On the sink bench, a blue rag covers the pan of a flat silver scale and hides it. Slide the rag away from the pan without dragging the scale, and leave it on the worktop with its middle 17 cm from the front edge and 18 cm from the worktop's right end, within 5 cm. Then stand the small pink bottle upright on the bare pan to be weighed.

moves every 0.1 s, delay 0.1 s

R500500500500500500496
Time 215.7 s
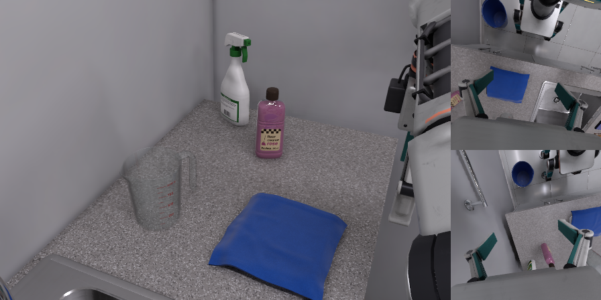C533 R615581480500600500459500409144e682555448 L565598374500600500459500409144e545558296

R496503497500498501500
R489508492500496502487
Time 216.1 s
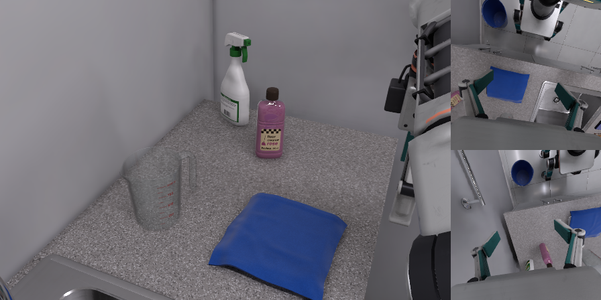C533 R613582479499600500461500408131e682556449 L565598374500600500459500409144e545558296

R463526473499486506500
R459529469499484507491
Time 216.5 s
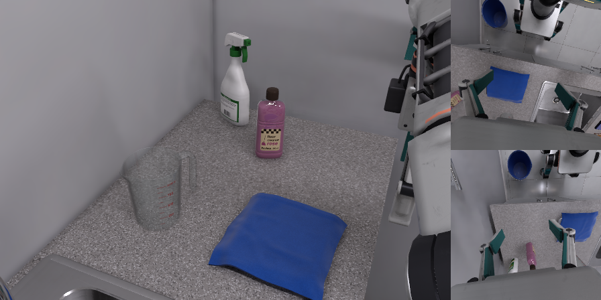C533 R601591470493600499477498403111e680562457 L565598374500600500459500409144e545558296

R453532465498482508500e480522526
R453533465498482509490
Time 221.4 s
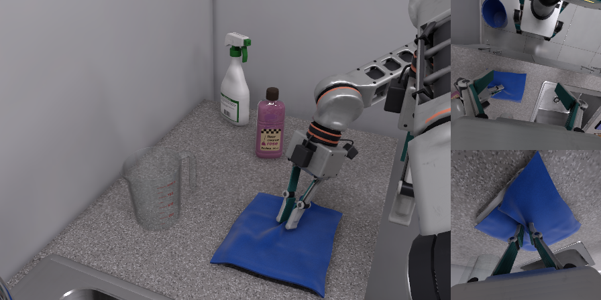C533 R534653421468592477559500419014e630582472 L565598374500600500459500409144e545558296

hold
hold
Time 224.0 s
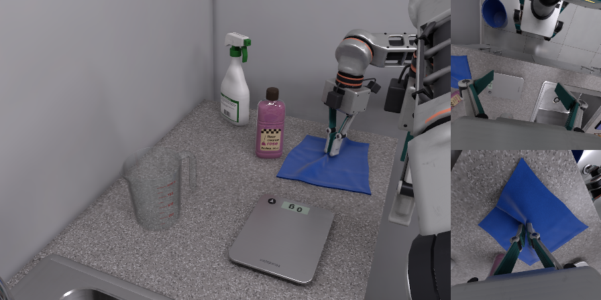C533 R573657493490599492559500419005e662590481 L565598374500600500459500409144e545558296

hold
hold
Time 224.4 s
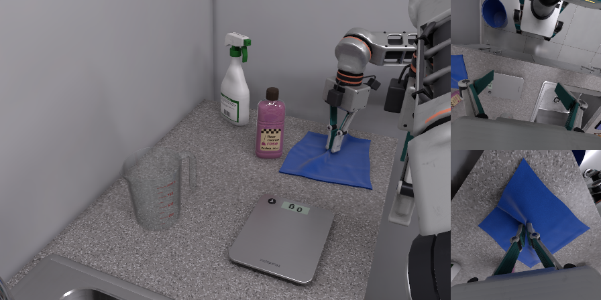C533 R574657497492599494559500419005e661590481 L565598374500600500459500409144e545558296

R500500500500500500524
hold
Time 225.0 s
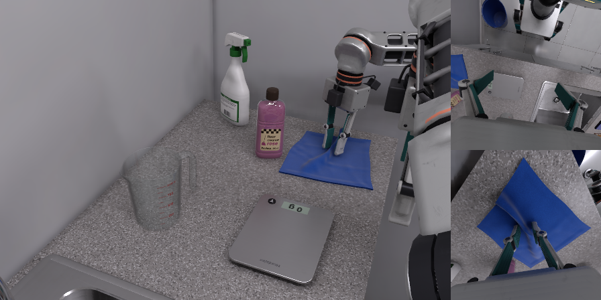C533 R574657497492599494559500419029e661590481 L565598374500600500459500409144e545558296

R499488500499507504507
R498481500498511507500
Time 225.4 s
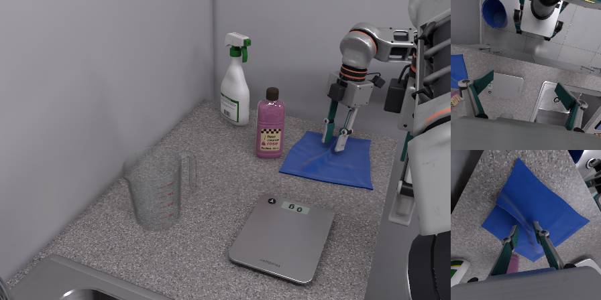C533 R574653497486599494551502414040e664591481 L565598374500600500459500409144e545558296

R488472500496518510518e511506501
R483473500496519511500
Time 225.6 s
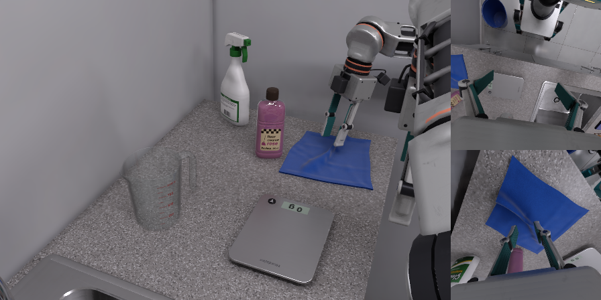C533 R573648497479598493542503409046e667591481 L565598374500600500459500409144e545558296

R479476501496519511524
R475478501496519511500
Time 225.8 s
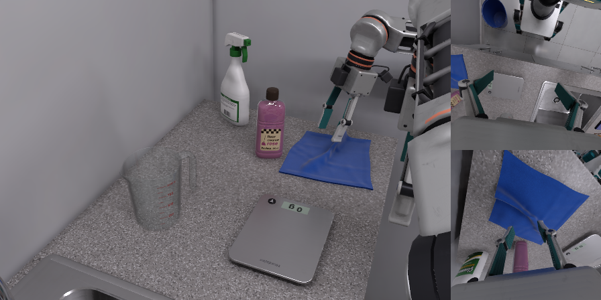C533 R570644497473596494531503405064e668592481 L565598374500600500459500409144e545559296

R474481501497518511521
R474485500497517510500
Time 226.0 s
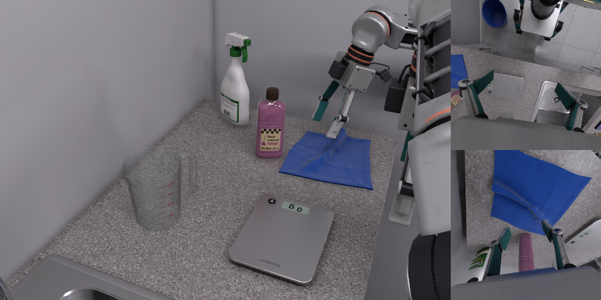C533 R565640497466594495520502402083e669593481 L565598374500600500459500409144e545558296

R477489500497515509509
R481492500497512507500
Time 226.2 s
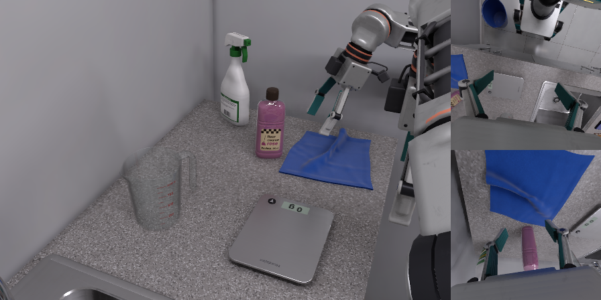C533 R561638497461592497510502401098e668592481 L565598374500600500459500409144e545558296

R486494500498508506500
hold
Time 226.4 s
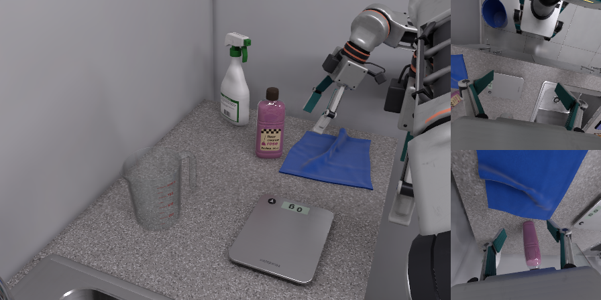C533 R558636497457590499503500400101e667592481 L565598374500600500459500409144e545558296

hold
hold
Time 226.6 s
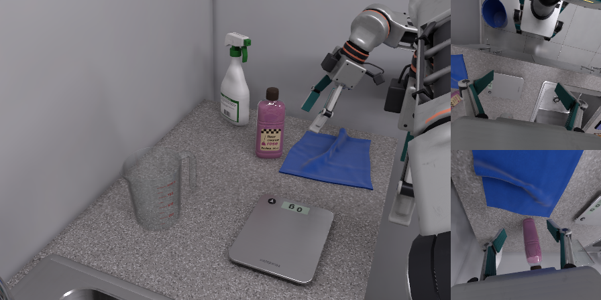C533 R557636497455589499501500400101e667592481 L565598374500600500459500409144e545558296

hold
R492501500
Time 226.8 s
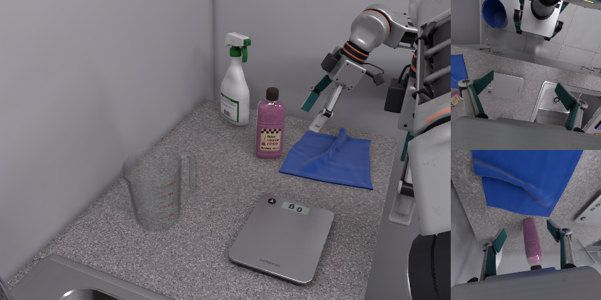C533 R557636497455589499501500400101e667593481 L565598374500600500459500409144e545558296

R482502499501501500500
R470504499
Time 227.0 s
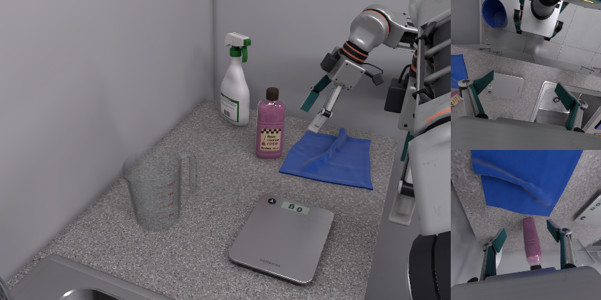C533 R555636497455589499501500400101e667593481 L565598374500600500459500409144e545558296

R462505498500502500492
R458506498e460490496
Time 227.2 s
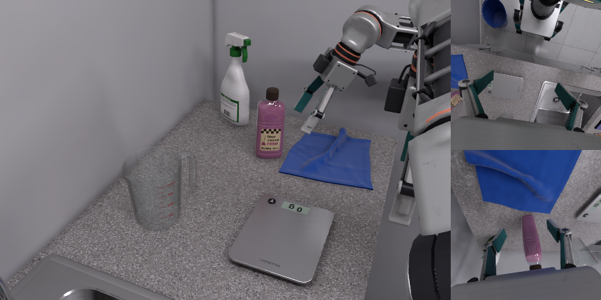C533 R550636497455589500500500400101e663590481 L565598374500600500459500409144e545558296

R457506499500501500487e458494496
R460505499
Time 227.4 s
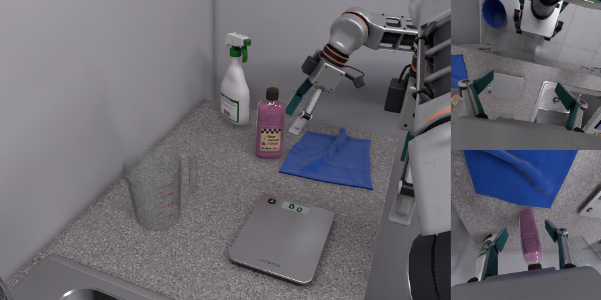C533 R543637497455589500499500400090e656588480 L565598374500600500459500409144e545558296

R464505500
R473503500
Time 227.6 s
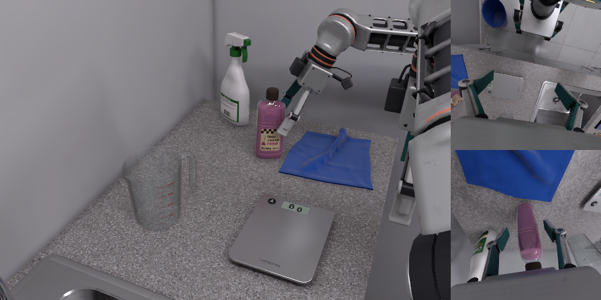C533 R536638497456590500499500400088e649587479 L565598374500600500459500409144e545558296

R481502500500500501460
R488501500500500501460
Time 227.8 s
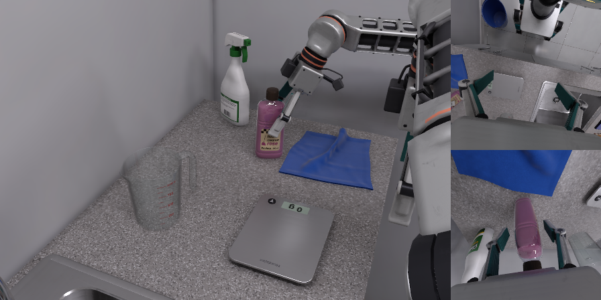C533 R532639497456590500499500400084e644587478 L565598374500600500459500409144e545558296

R493501500501500501460
R497501501501500501460
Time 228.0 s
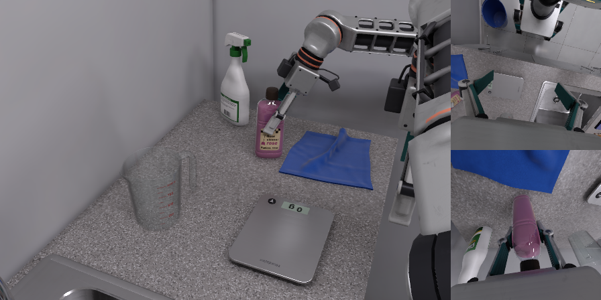C533 R530639497455589500499500400050e641587477 L565598374500600500459500409144e545558296

R499501501500500500490
R499501501500500500490
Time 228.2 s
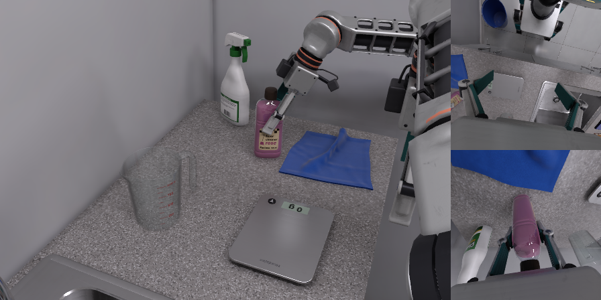C533 R529639497455589501499500400051e641587477 L565598374500600500459500409144e545558296

R499501500500500500490
hold
hold
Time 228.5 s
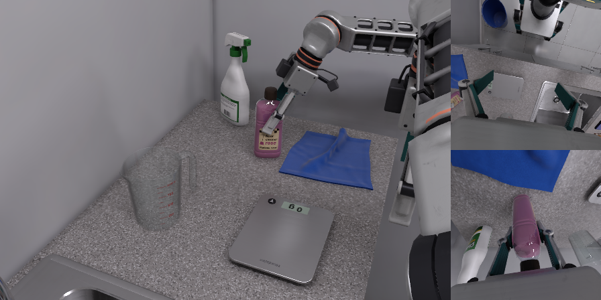C533 R529639497455589500499500400050e641587477 L565598374500600500459500409144e545558296

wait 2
R500490500
R500480500
R500470500
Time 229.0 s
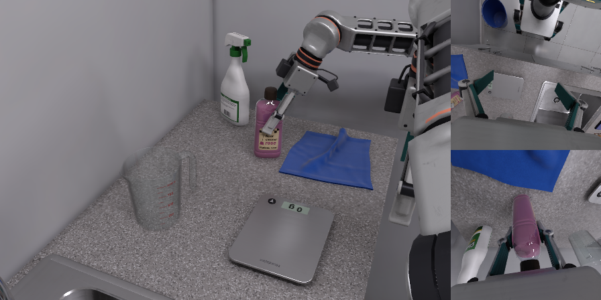C533 R529639497455589500499500400050e640587477 L565598374500600500459500409144e545558296

R500466499
R501474499
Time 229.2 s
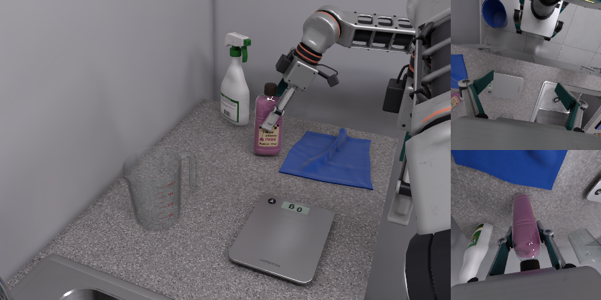C533 R529635497455589500499500400050e640585476 L565598375500600500459500409144e545558296

hold
hold
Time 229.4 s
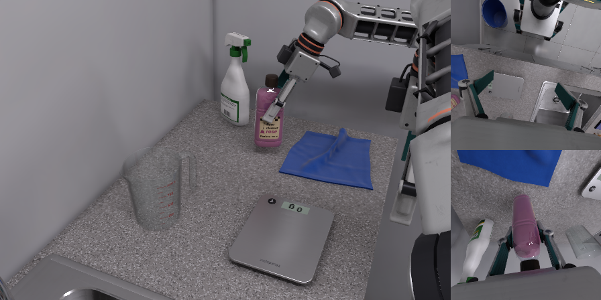C533 R529629497455589500499500400050e639582475 L566598374500600500459500409144e545558296

hold
hold
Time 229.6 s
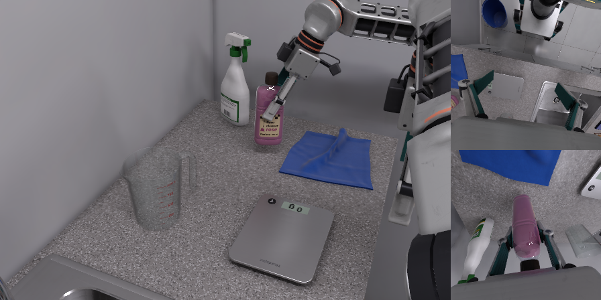C533 R529629497455589500499500400050e639582475 L565598374500600500459500409144e545558296

hold
R500499490500498500500
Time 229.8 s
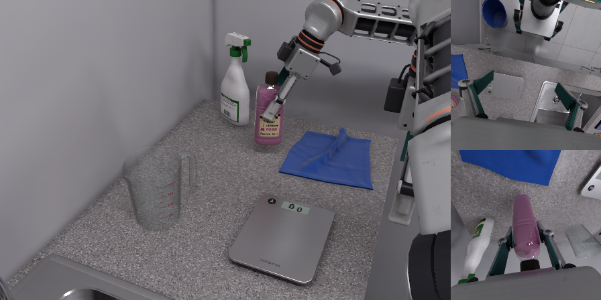C533 R529628497455589500499500400050e639582475 L565598374500600500459500409144e545558296

R500499480500496500500
R500497465500493500500e506500501
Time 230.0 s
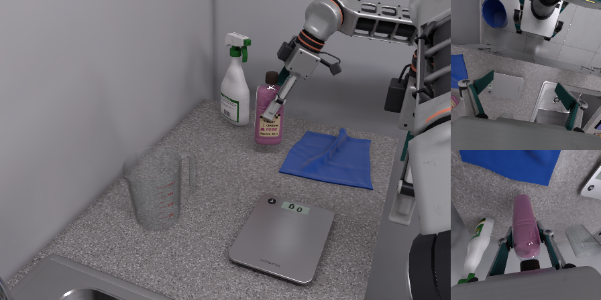C533 R529629496455589500500500400050e639582475 L565598374500600500459500409144e545558296

R501495454500490500500
R501496443500488500500
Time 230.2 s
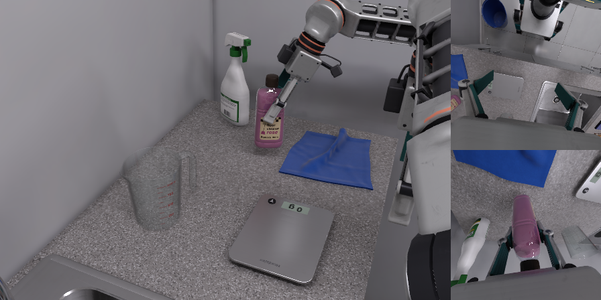C533 R529628491455589499503500400050e640582475 L565598374500600500459500409144e545558296

R500496437500486500500
R500496432500485500500
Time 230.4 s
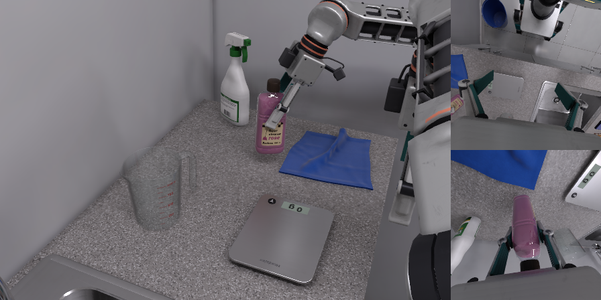C533 R529628483455589496510501400050e641581475 L565598374500600500459500409144e545558296

R501495431500485500500
R501496430499485500500e495494495
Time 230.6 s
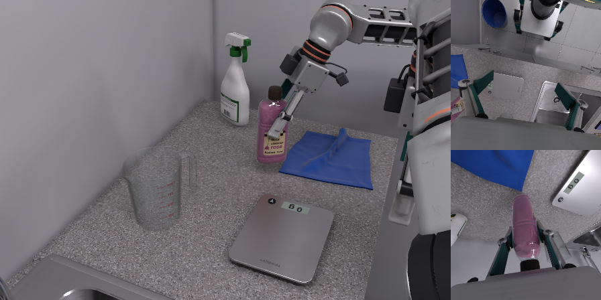C533 R529627471455589493518501402050e642580474 L565598374500600500459500409144e545558296

R501497430499485500500e491495495
R501496431499485500500e488495494
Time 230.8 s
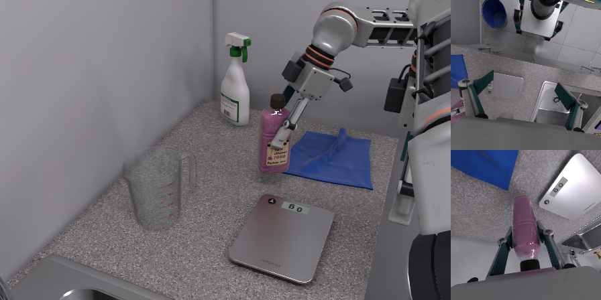C533 R529627460456589489526501404050e641578473 L565598374500600500459500409144e545558296

R501496431500485500500
R501496431500485500500
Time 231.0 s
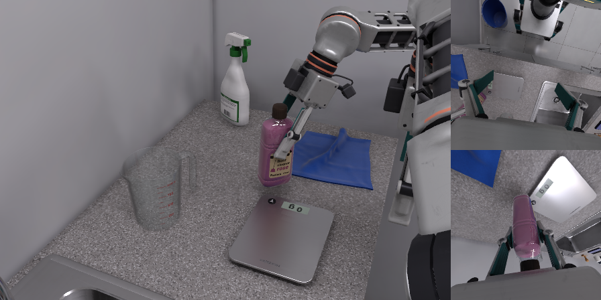C533 R529627448457589485535501406050e639577472 L565598374500600500459500409144e545558296

R501498431500485500500
R500503435499486500500e481493489
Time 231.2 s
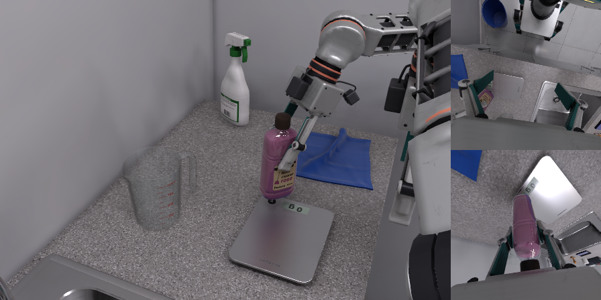C533 R529626436459589482543501410050e637575470 L565598374500600500459500409144e545558296

R501509440499489500500e480497491
R501516453499492500500
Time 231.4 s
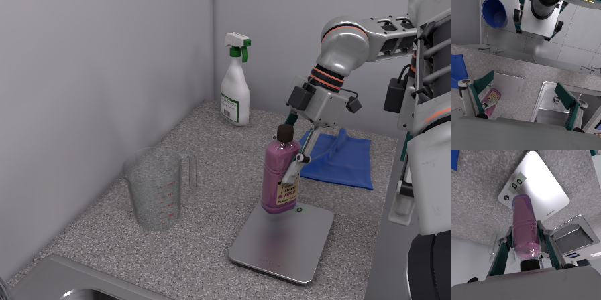C533 R529626425461589478550501413050e634574468 L565598374500600500459500409144e545558296

R501521466
R501520481
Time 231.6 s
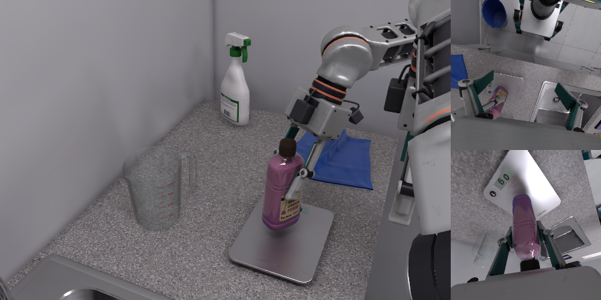C533 R529629416462589476555501416050e631573466 L565598374500600500459500409144e545558296

R500514491
R500507497
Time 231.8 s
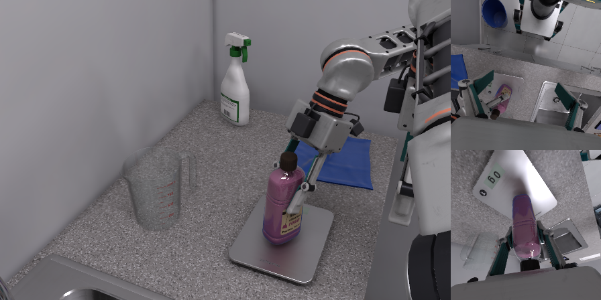C533 R529633412463589475556500417050e629574466 L565598374500600500459500409144e545558296

hold
R501501499
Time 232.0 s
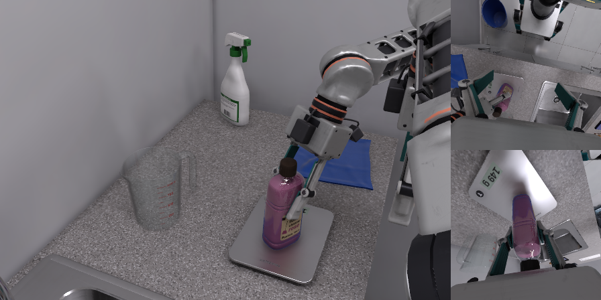C533 R529634411462589475556500417050e628574466 L565598374500600500459500409144e545558296

hold
hold
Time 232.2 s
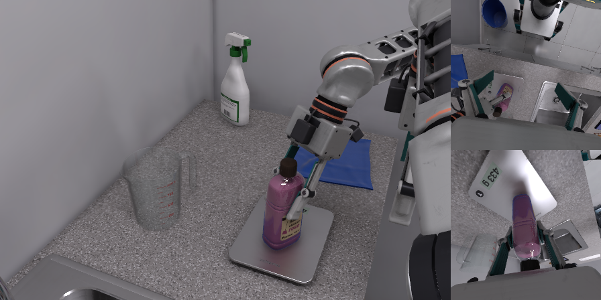C533 R529634411462589475556501417050e628574466 L565598374500600500459500409144e545558296

R500499500
hold
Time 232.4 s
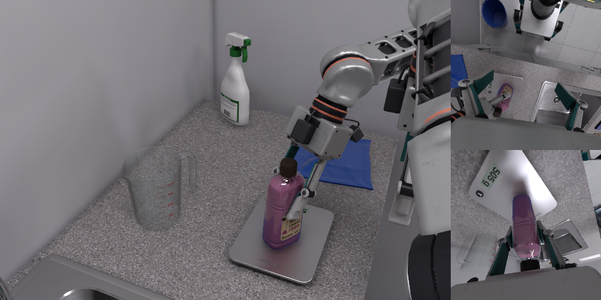C533 R529634411462589475556501417050e628574466 L565598374500600500459500409144e545558296

hold
hold
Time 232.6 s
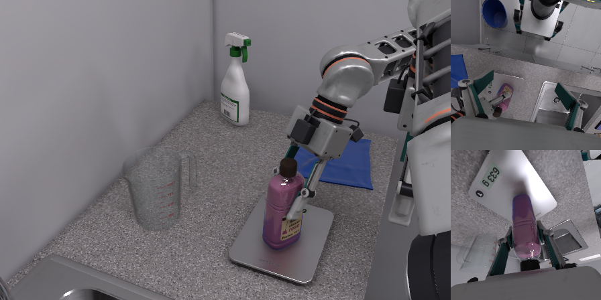C533 R529634411462589475556500417050e628574466 L565598374500600500459500409144e545558296

hold
hold
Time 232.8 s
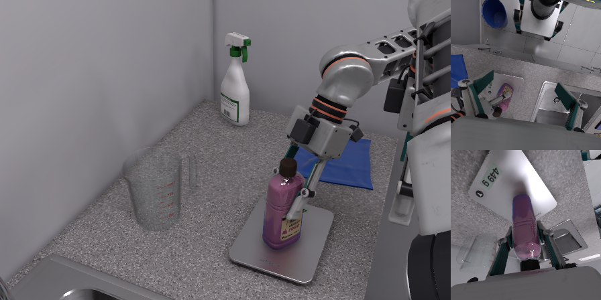C533 R529634411462589475556500417050e628574466 L565598374500600500459500409144e545558296

hold
hold
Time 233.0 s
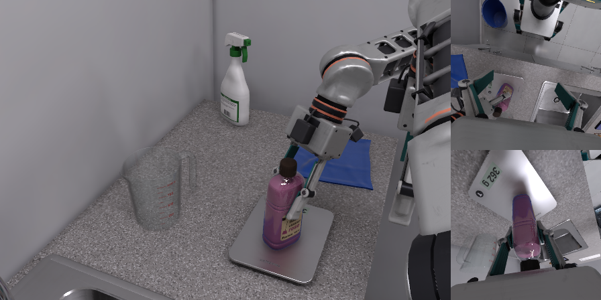C533 R529634411462589475556500417050e628574466 L565598374500600500459500409144e545558296

hold
hold
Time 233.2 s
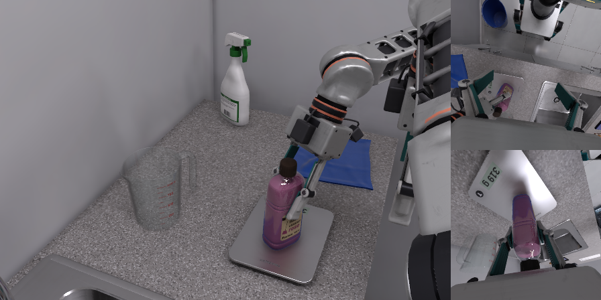C533 R529634411462589475556500417050e628574466 L565598374500600500459500409144e545558296

hold
hold
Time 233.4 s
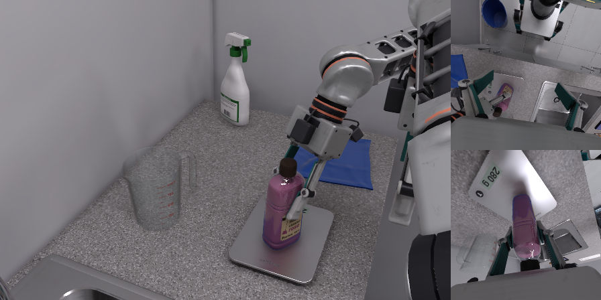C533 R529634411462589475556500417050e628574466 L565598374500600500459500409144e545558296

R500500500500500500540
R500500500500500500540
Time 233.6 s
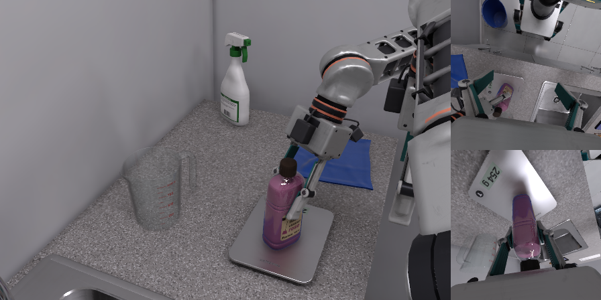C533 R529634411462589475556500417050e628574466 L565598374500600500459500409144e545558296

R500500500500500500540
R500501500500500500528
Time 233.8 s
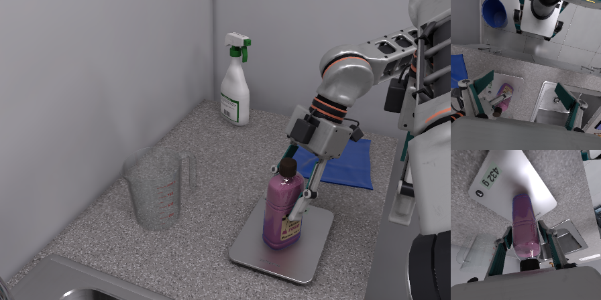C533 R529634411462589475556500417074e628574466 L565598374500600500459500409144e545558296

hold
hold
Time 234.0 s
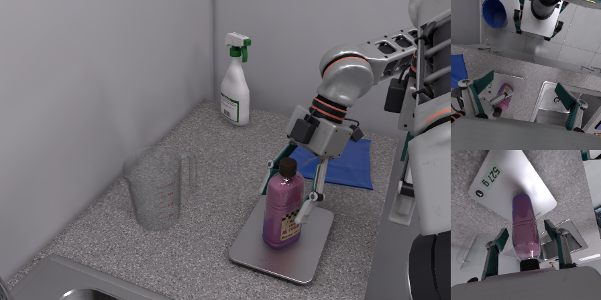C533 R529634411462589475556500417091e628574466 L565598374500600500459500409144e545558296

hold
hold
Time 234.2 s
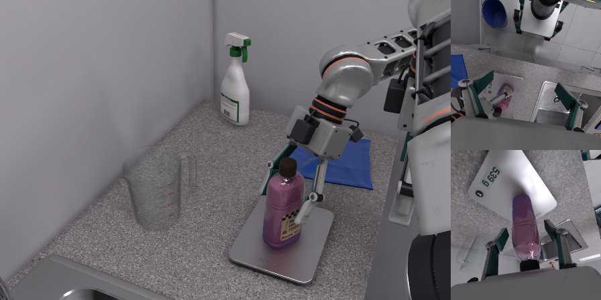C533 R529634411462589475556500417091e628574466 L565598374500600500459500409144e545558296

hold
hold
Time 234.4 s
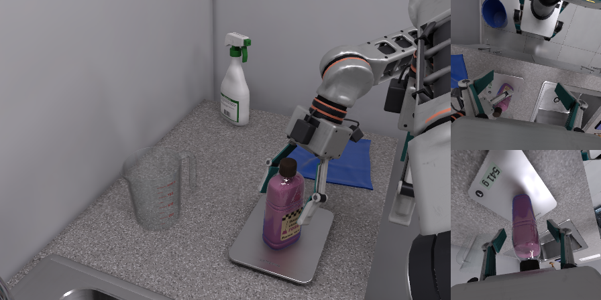C533 R529634411462589475556500417102e628574466 L565598374500600500459500409144e545558296

R501499501
R509498505
R518495512
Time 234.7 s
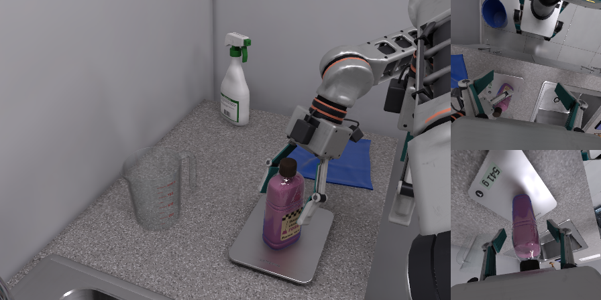C533 R529634411462589475556500417102e628574466 L565598374500600500459500409144e545558296

R531490520
R540485527
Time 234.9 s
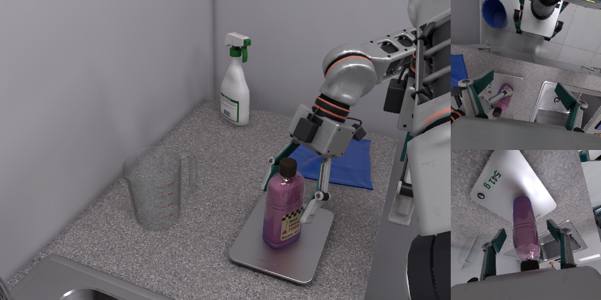C533 R531634412462589475556500417102e631574467 L565598374500600500459500409144e545558296

R546483531e550509518
R548483532e550513517
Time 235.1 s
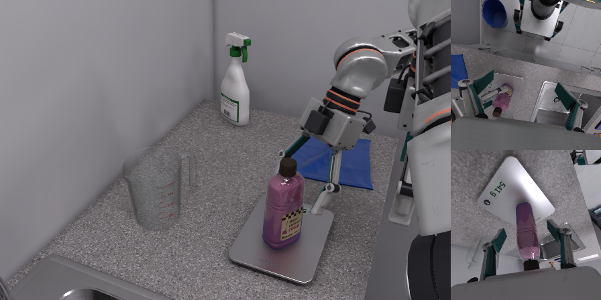C533 R537632416462589475556501417102e638575470 L565598374500600500459500409144e545558296

R543484529e543514514
R535487524
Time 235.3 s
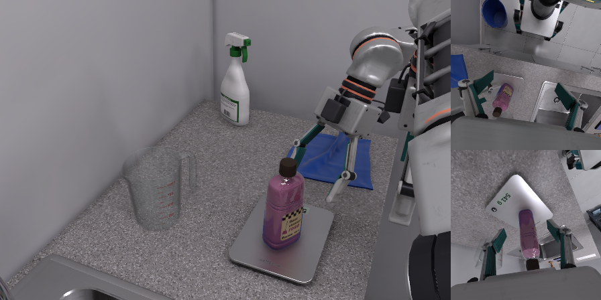C533 R545629422462589475556500417102e647577473 L565598374500600500459500409144e545558296

R522491515
R512496507
